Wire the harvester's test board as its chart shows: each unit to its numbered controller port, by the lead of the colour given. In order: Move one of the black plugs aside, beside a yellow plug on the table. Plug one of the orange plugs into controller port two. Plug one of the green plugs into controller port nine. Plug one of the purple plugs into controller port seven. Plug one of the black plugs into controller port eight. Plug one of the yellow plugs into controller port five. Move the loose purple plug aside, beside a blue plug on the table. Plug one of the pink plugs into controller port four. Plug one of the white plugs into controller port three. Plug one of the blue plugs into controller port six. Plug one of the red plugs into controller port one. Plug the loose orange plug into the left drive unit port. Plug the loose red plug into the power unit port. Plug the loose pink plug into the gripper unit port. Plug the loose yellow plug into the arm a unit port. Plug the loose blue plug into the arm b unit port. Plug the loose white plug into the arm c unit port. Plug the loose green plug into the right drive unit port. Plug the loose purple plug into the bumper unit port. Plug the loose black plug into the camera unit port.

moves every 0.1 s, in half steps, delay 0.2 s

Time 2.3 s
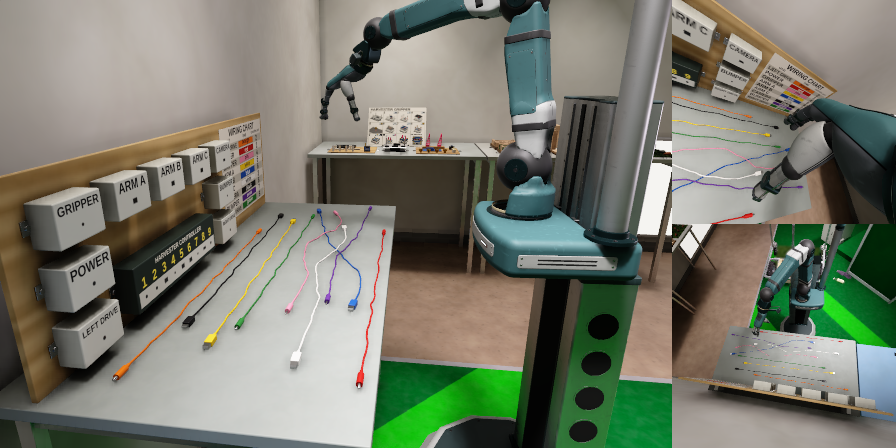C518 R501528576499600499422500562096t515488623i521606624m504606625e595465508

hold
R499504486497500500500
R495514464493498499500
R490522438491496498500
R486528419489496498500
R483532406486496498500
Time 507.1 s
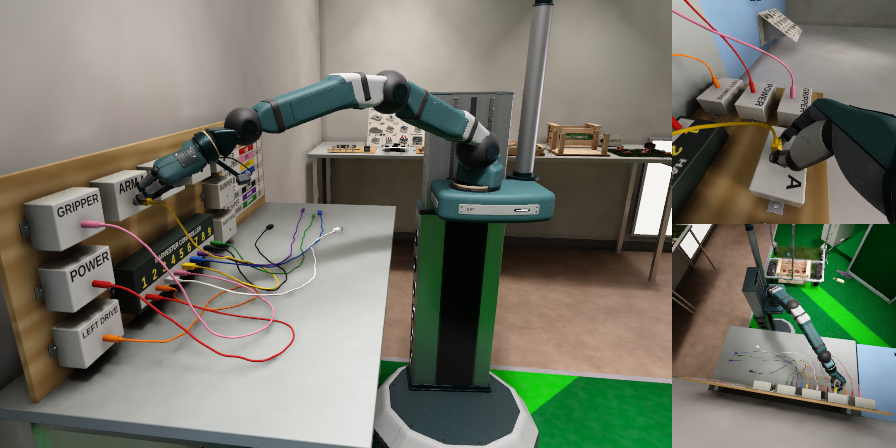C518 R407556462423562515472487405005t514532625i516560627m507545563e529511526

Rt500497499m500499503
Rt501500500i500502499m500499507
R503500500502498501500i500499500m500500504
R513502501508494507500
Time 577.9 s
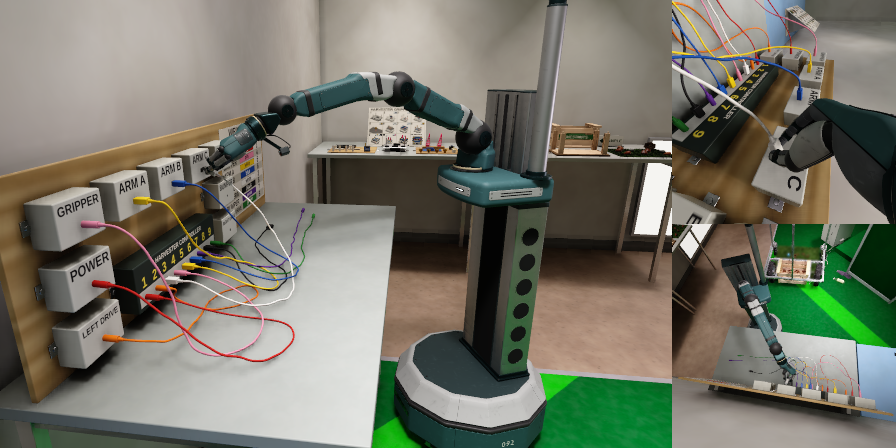C518 R420557536426563522470498405002t516534624i516558625m506544565e543511594

R531504495500498500500
R552510498500496500500t501505499
R566520507502496501500i501494498
R570538526t501507498i501493498m500501499
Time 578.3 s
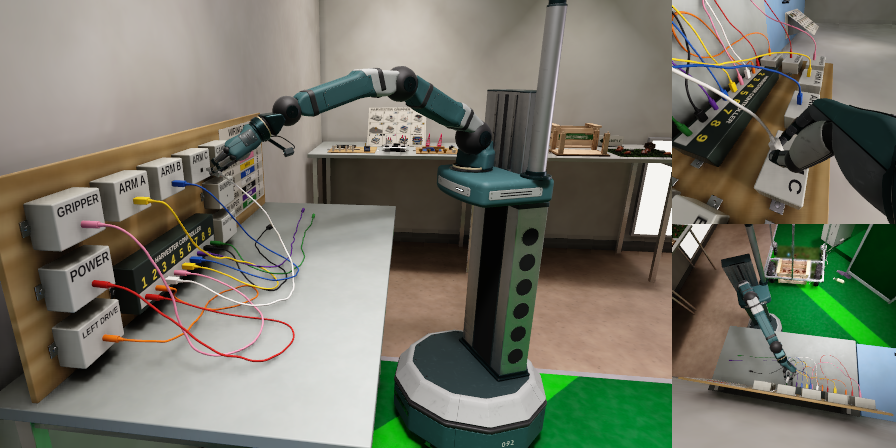C518 R424557536425563521472498404003t516533624i516559625m506544565e545507594

R567558545503500503500t501509497i501491497m500501498
R563568555502500504500t501511497
R560572560502502504500t501512496i502489496
R557572563503502503500t501513496i502488496m500500499
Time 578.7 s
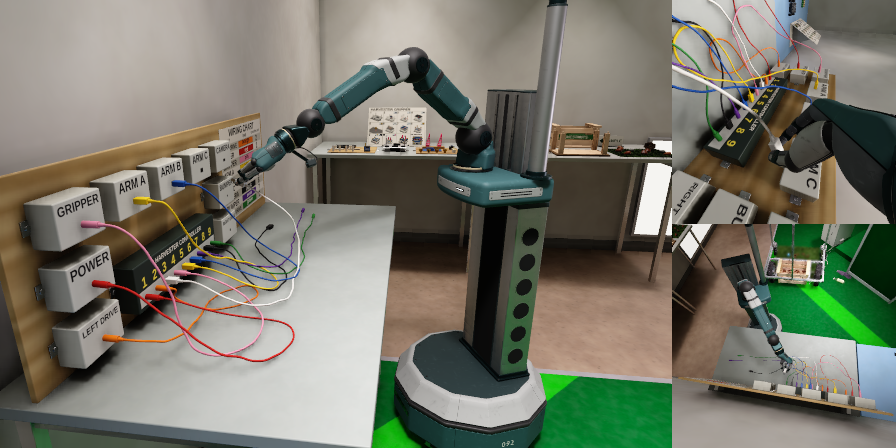C518 R439567542423561520474498404004t516533624i516559625m506545564e553494598

R555572561503502503500
R555572561505502504500
R557572563503502505500
R557570563502502504500
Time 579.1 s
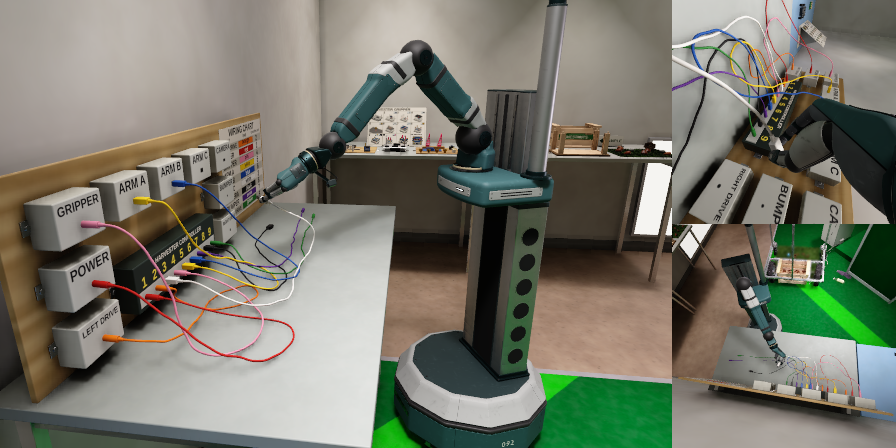C518 R451582555422558521472498404004t516533624i516559625m506545563e556490601

R554572563503504503500
R550576562503504503500
R538578554503504505500
R495574527t501511497i501490497
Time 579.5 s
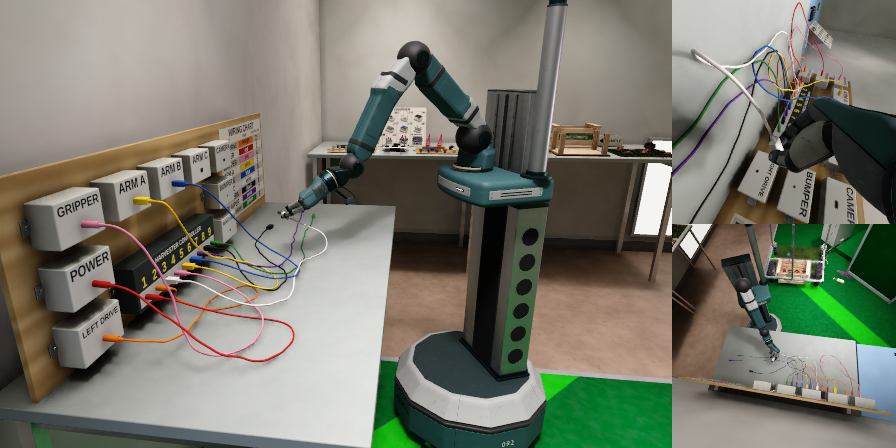C518 R464597568420555524471499404004t516533624i516559625m506545563e555490603

R450570499502502501500t501507498i501494498
R438560486t501506499
R448546484t501507498i501493498
R464530487500500500500t501509498i501491498
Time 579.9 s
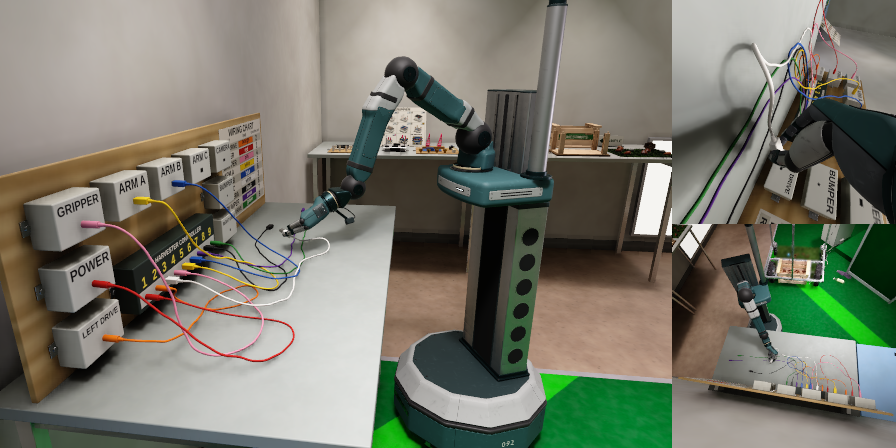C518 R460613572419553527469500405004t516533624i516559625m506545563e546500602

R478520492t501511497i501490497
R487516494t501509497i501492497
R490512494t501505498i501495498
R493506496t500502500i500499500
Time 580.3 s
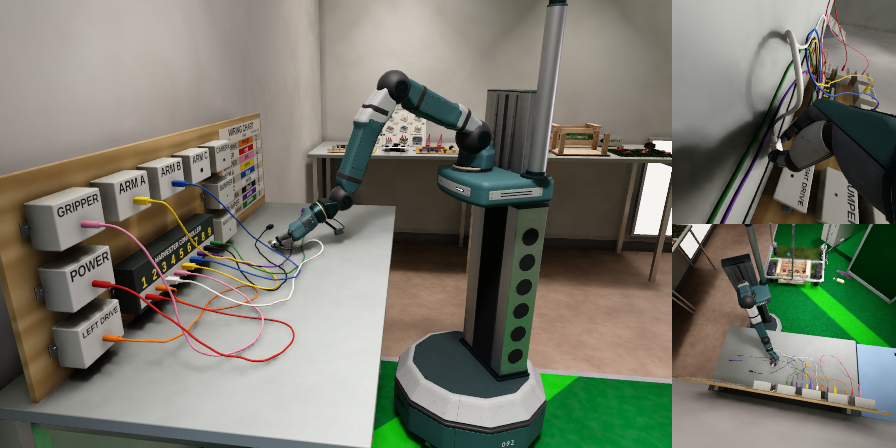C518 R453619570420553527468500405004t516533624i516559625m506545563e541510600

Rt500499500i500501500
R500500500t500497500i500503500
Rt500495500i500505500
Rt499495500i499506500m500499505
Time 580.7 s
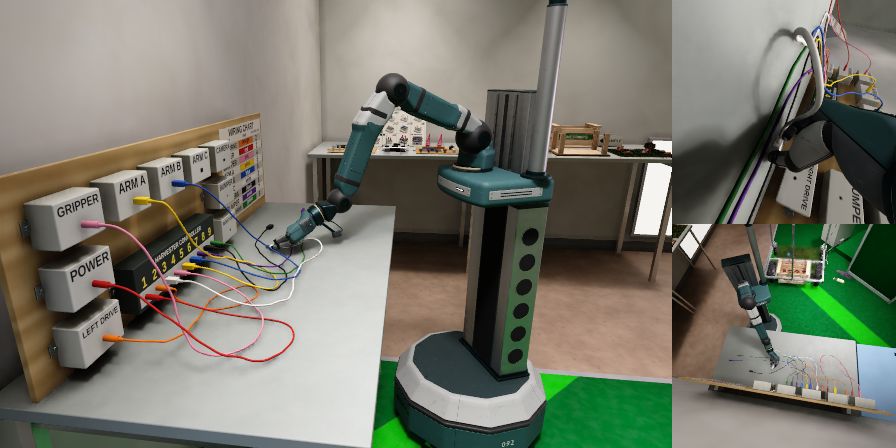C518 R452621569420553527468500405006t516532625i516561625m506545563e540512599

Rt499497500i499504500m500499504
Rt499500500m500499508
hold
Ri500499500
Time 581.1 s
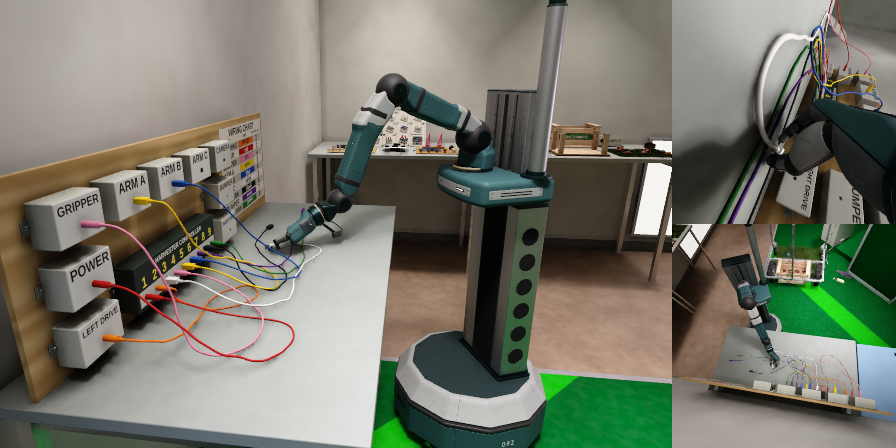C518 R452621569420553527468500405013t515527624i515567625m506543567e540512599

Rm500501503
Rm500500502
Rm500500502
Rm500500502
hold
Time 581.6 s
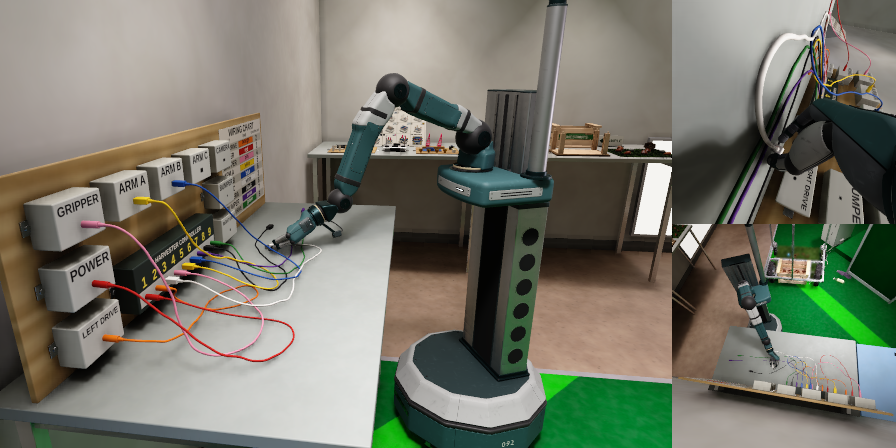C518 R452621569420553527468500405012t515528625i515566625m506543573e540512599

hold
R499494502t500499500i500501500
R500490503
R501492508500502500500
R498498514
R498500517500502500500
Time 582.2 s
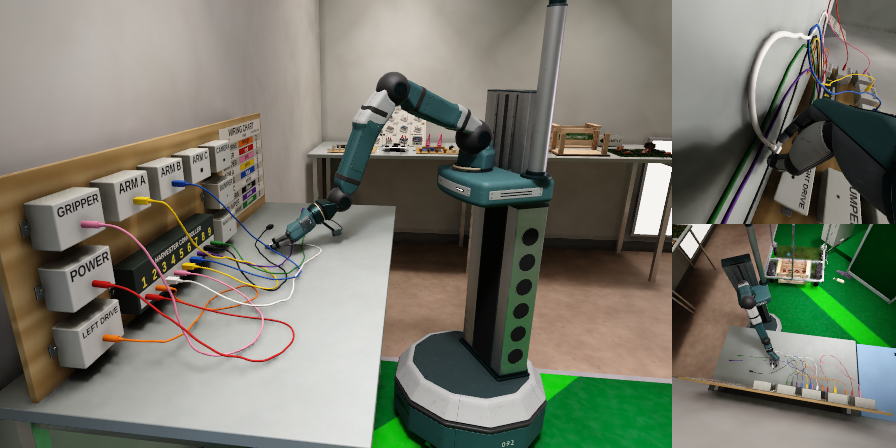C518 R452619569420553527468500405013t515527625i515567625m506544574e540511600

R498500517500502500500
R498500514500502500500
R497502513500502500500
R498502509
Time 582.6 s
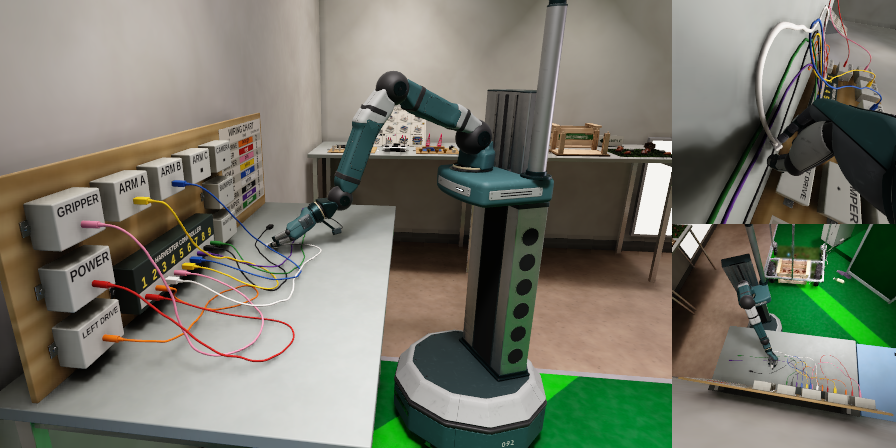C518 R452619573420553529466500406013t515527625i515567625m506544574e540510601

hold
hold
hold
hold
R500498506
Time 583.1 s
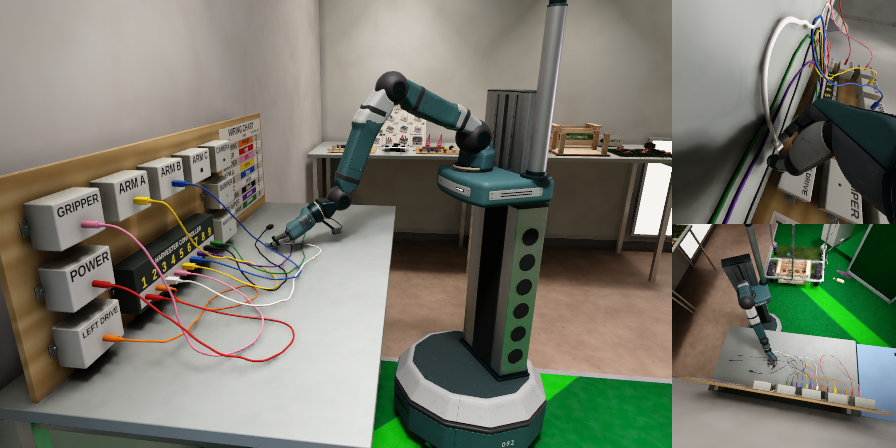C518 R451620574420553529466500406013t515527625i515567625m506544574e539510602

R499496510500502500500
R499496513
R501498514500502500500
R501500514500502500500
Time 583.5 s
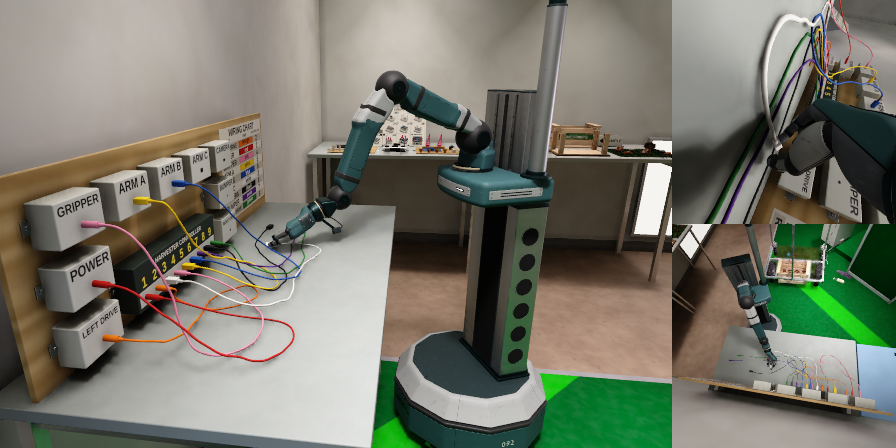C518 R451619575420553530465500406013t515527625i515567625m506544574e539510602

R499500513500502500500
R501500508
Ri500499500
hold
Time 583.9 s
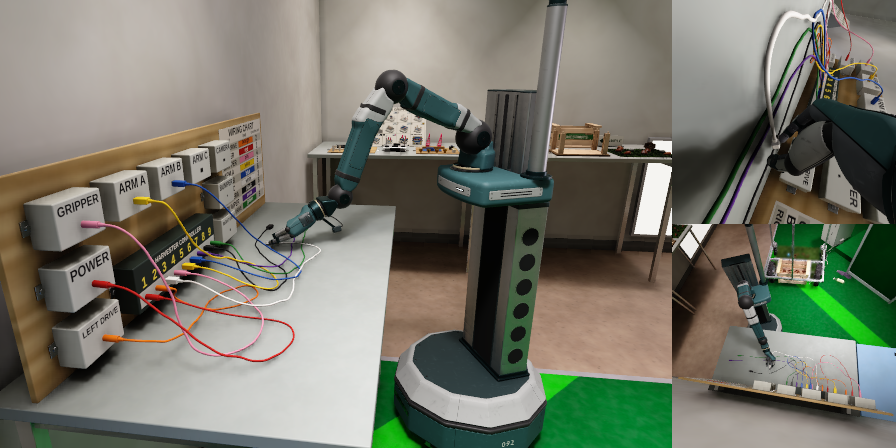C518 R452619578421553531464500407014t515527625i515567625m506544574e539509603

R499502502
hold
R499504502
R497506503i501498500
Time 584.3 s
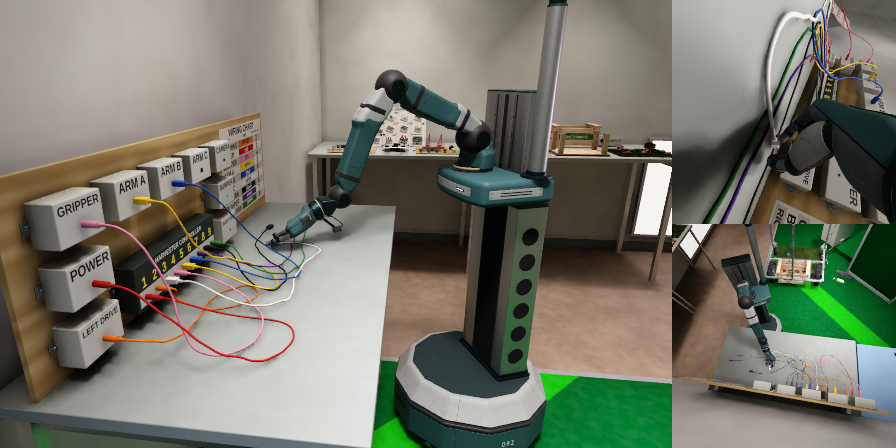C518 R452619578421553531463500407013t515527624i515568626m506544574e539509603

R498508506
R498512509500502500500i501498499
R498512509
R498514509t500505500i501493500
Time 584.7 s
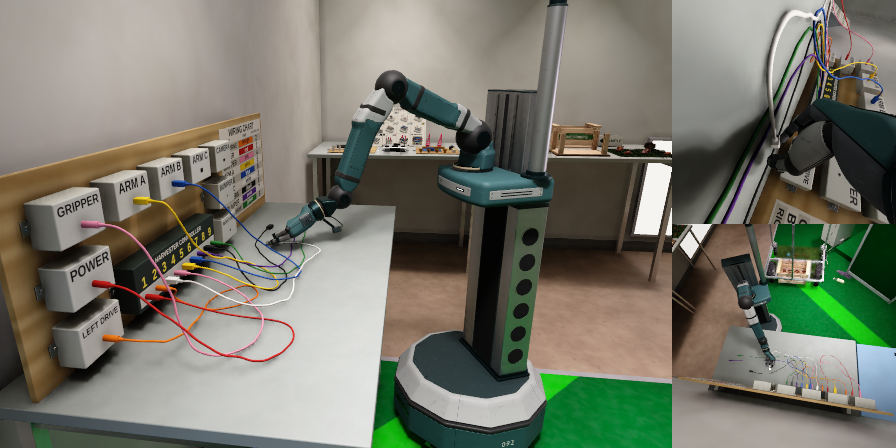C518 R451619579421552531463500407014t515527624i515568626m506544574e539510604

Ri501496500
Rt500505500i501495500
Rt500505500i501493500
Rt500504500i501494500
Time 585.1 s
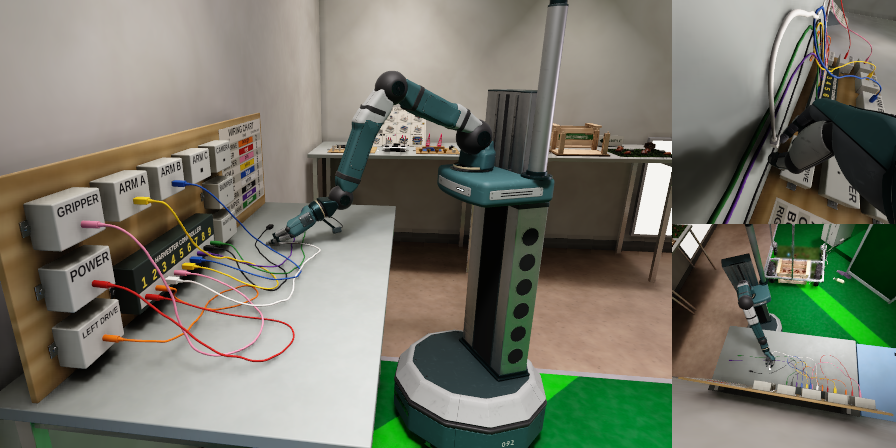C518 R451619579420552531463499407009t515531625i515567626m506544574e539510604

Rt500504500i501494500
Rt500505500i501491499
Rt500505500
Rt500505500i502491499
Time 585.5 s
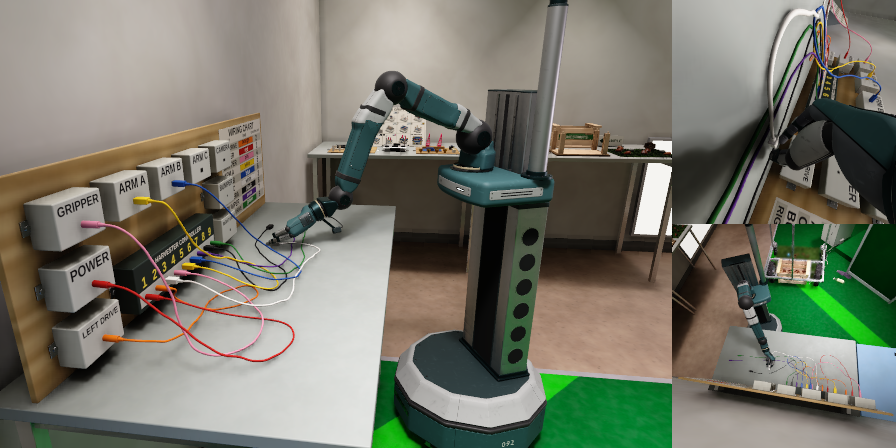C518 R451619579420551531463499407004t515535625i515565626m506544574e539510604

Rt500505500i502489499
Rt500500499
R498516509i502488498
Rt500506498i502488496
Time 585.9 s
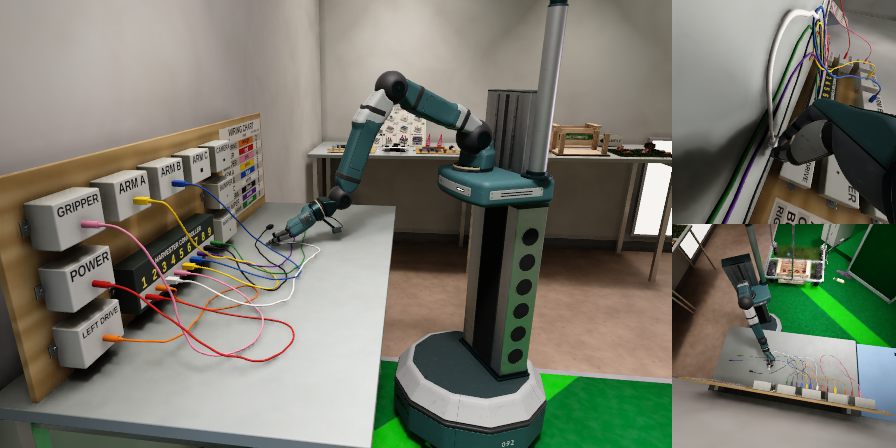C518 R451619579420551531463498407000t515540625i515563628m506544574e539510604

Rt501512496i503483494m500500497
Rt502517495i504478492
Rt503515495i504478492m500500497
Rt502509497i503481493m500500497
